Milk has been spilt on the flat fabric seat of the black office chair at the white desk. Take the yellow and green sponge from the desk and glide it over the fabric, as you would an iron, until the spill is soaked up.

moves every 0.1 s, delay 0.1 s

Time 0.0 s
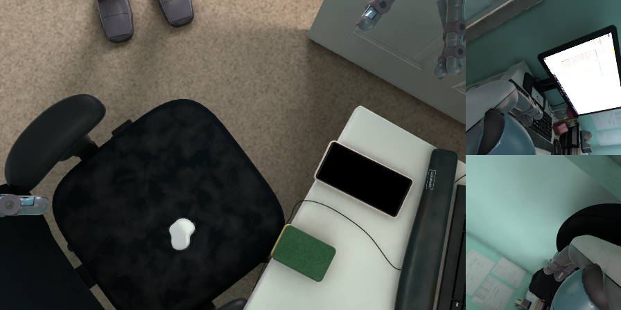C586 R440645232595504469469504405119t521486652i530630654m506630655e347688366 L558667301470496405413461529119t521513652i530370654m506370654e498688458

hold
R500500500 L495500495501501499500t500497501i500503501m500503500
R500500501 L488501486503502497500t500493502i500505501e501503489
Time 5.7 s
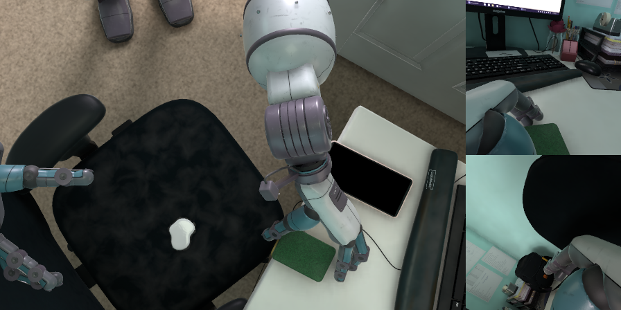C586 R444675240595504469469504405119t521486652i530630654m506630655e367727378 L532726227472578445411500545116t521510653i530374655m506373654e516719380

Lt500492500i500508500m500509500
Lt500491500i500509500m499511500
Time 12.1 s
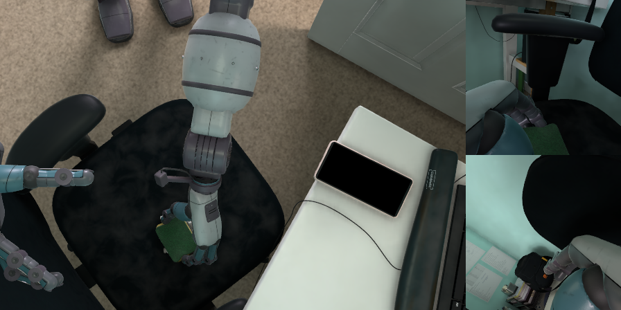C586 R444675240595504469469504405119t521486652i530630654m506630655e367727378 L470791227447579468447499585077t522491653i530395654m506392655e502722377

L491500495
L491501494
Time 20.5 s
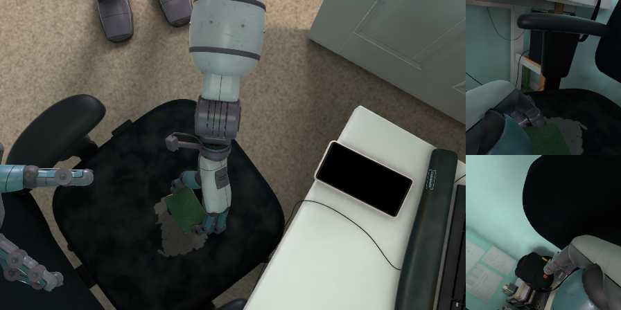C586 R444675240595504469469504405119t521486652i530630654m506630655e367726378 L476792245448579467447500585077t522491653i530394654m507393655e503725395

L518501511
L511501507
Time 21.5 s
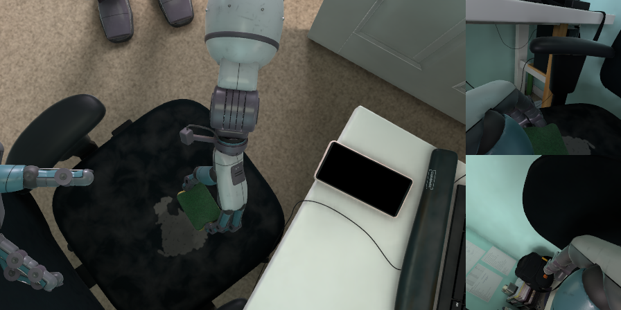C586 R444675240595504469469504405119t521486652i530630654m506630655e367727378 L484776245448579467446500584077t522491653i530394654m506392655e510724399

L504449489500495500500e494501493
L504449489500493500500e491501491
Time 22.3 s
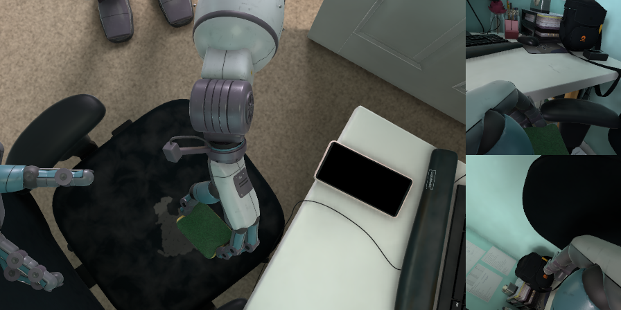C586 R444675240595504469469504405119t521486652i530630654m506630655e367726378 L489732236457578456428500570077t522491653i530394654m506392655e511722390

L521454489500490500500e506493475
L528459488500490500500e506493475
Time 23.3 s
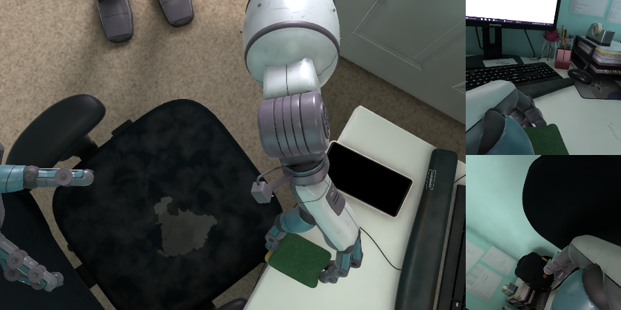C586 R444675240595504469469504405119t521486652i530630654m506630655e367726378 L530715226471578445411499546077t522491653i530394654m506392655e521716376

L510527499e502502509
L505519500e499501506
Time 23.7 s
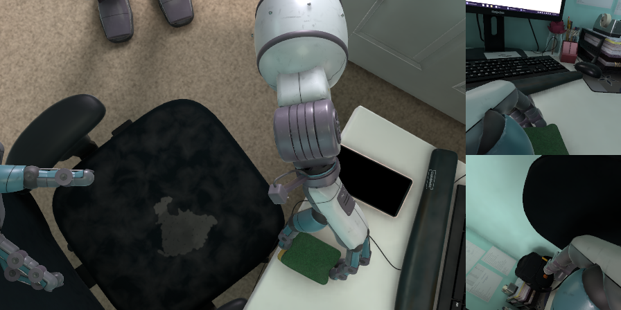C586 R444675240595504469469504405119t521486652i530630654m506630655e367726378 L534726226471578445411500546077t522491653i530394654m506392655e523717379

L499500500500499500500
L500500500
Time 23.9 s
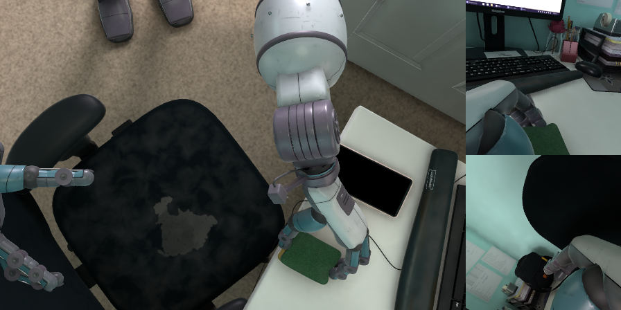C586 R444675240595504469469504405119t521486652i530630654m506630655e367727378 L534726226471578444411500546077t522491653i530394654m506392655e522717379

L500500500
Lm500502500
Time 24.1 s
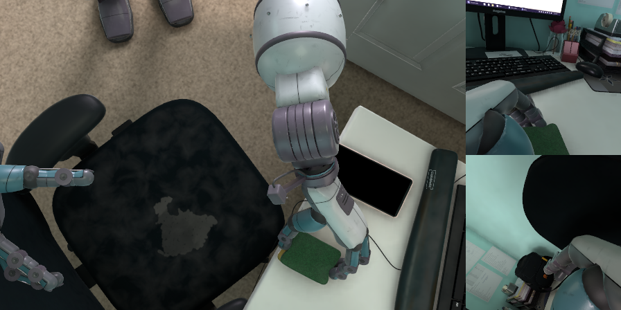C586 R444675240595504469469504405119t521486652i530630654m506630655e367727378 L534726226471578444411500545077t522491653i530394654m506392655e522717379

Lt500501501i500497501m500498500
Lt499509501i500489501m500491500
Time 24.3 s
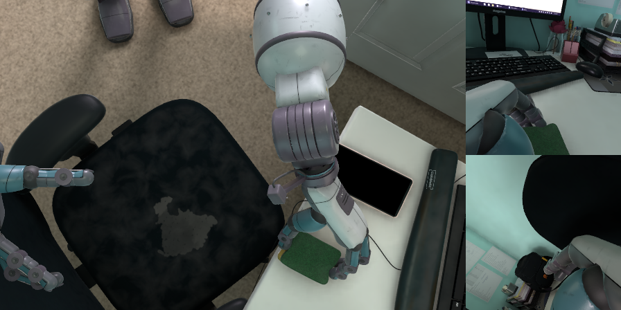C586 R444675240595504469469504405119t521486652i530630654m506630655e367727378 L534726226471578444411500545077t522491653i530394654m506392655e522717379

Lt500514500i500487500m500487500
Lt500512499i500488499m500488499
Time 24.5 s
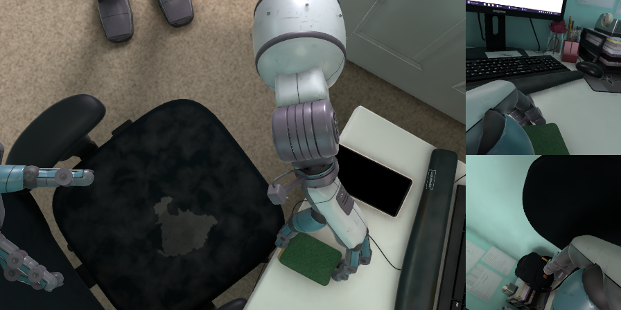C586 R444675240595504469469504405119t521486652i530630654m506630655e367727378 L534726226471578444411500545091t521498654i530386655m506386655e522717379

Li500494499m500494499
Lt500502500m500498500
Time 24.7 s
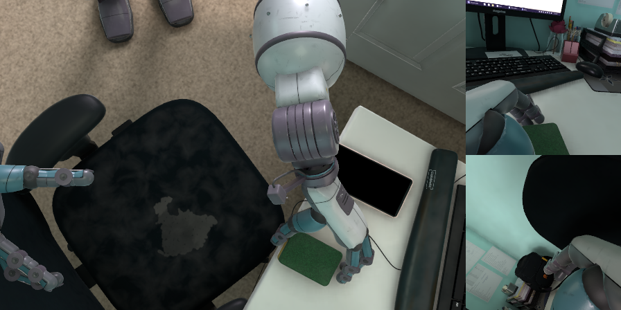C586 R444675240595504469469504405119t521486652i530630654m506630655e367727378 L534726226471578444411500545108t521506653i530378654m506377654e522717379

hold
L500499500i500499500
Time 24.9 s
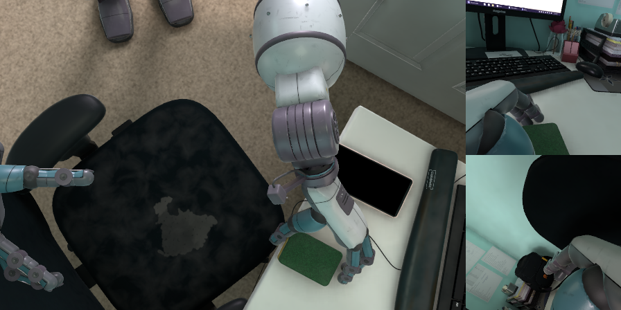C586 R444675240595504469469504405119t521486652i530630654m506630655e367727378 L534726226471578444411500545109t521507653i530378654m506377654e522717379

L500491502t500504500i500497501m500496500
L501481505t500507499i500494500m500493500
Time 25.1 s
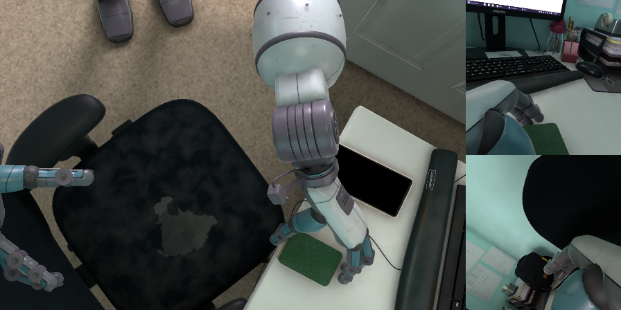C586 R444675240595504469469504405119t521486652i530630654m506630655e367727378 L534724226471578444411500545112t521508653i530375655m506376654e522717379

L500470509i500495499e509496500
L498463513
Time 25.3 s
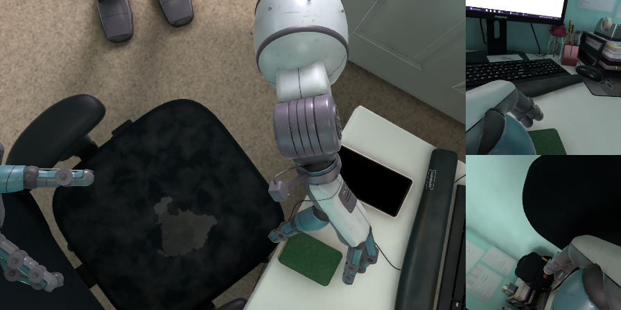C586 R444675240595504469469504405119t521486652i530630654m506630655e367727378 L534720227472578444411500545119t521512652i530373654m506372654e522717379

L496459516
L494460518m500499500
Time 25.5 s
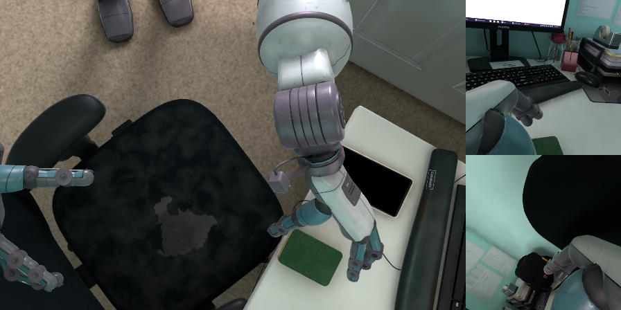C586 R444675240595504469469504405119t521486652i530630654m506630655e367726378 L534712230472578444411500545119t521513652i530371654m506370654e525716379

L494466517
L495475514e507497500
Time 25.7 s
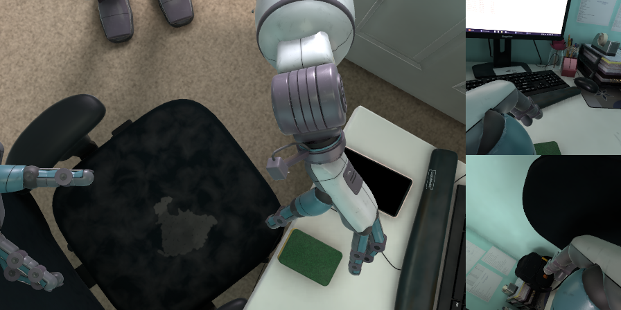C586 R444675240595504469469504405119t521486652i530630654m506630655e367726378 L532703234472578444411500545119t521513652i530370654m506370654e525716379

L498487508
L500495502
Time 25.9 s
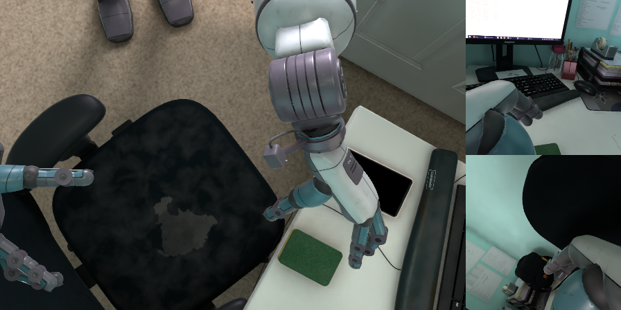C586 R444675240595504469469504405119t521486652i530630654m506630655e367726378 L531699237472578444411500545119t521514652i530370654m506370654e526715379

hold
hold
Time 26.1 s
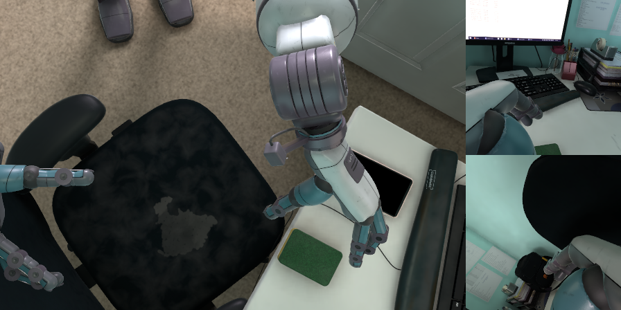C586 R444675240595504469469504405119t521486652i530630654m506630655e367726378 L531698237472578444411500545119t521514652i530370654m506370654e527715379

hold
hold
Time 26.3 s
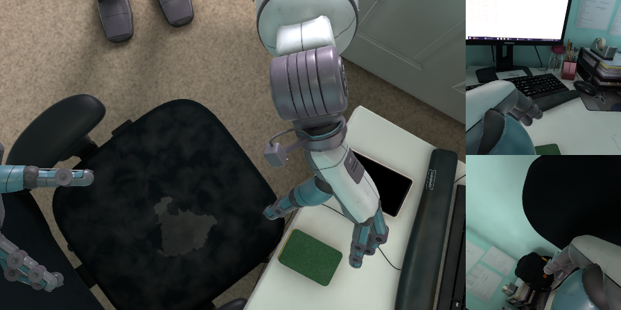C586 R444675240595504469469504405119t521486652i530630654m506630655e367726378 L531698237471578444411500545119t521514652i530370654m506370654e527715379

hold
hold
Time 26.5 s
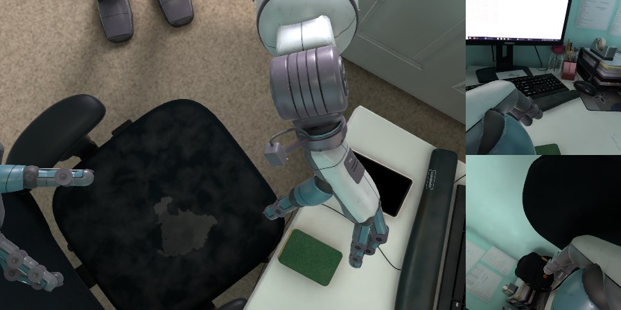C586 R444675240595504469469504405119t521486652i530630654m506630655e367726378 L531698237471578444411500545119t521514652i530370654m506370654e527715379

hold
hold
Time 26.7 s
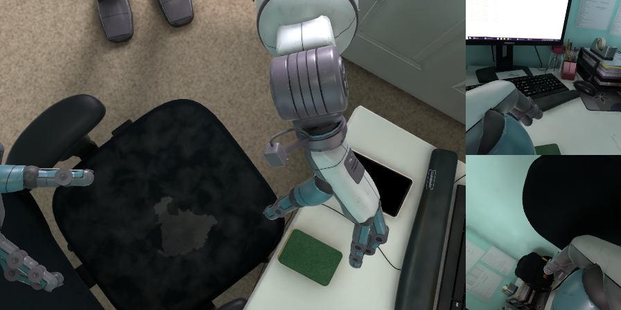C586 R444675240595504469469504405119t521486652i530630654m506630655e367726378 L531698237471578444411500545119t521514652i530370654m506370654e527715379

hold
hold
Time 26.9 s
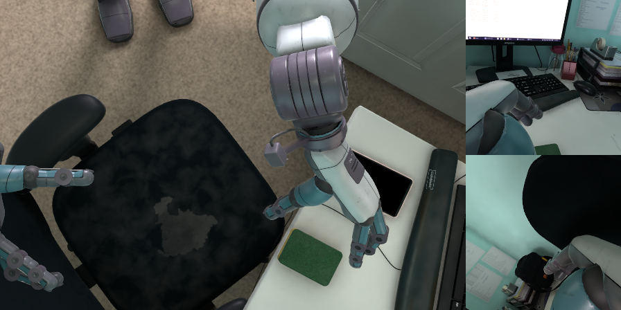C586 R444675240595504469469504405119t521486652i530630654m506630655e367726378 L531698237471578444411500545119t521514652i530370654m506370654e527715379

hold
hold
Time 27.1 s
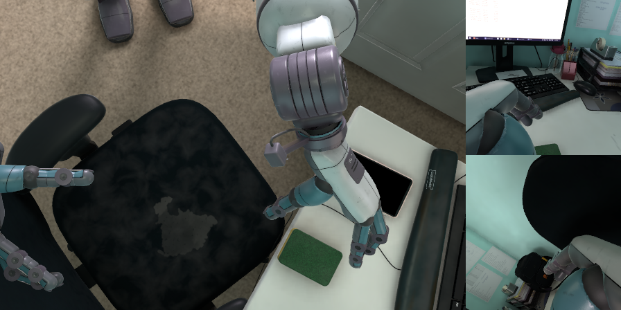C586 R444675240595504469469504405119t521486652i530630654m506630655e367726378 L531698237471578444411500545119t521514652i530370654m506370654e527715379

hold
hold
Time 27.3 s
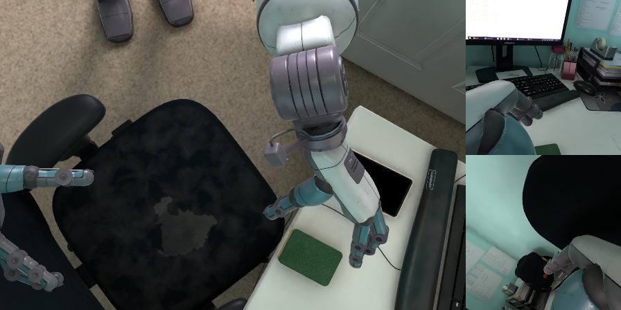C586 R444675240595504469469504405119t521486652i530630654m506630655e367726378 L531698237471578444411500545119t521514652i530370654m506370654e527715379

done
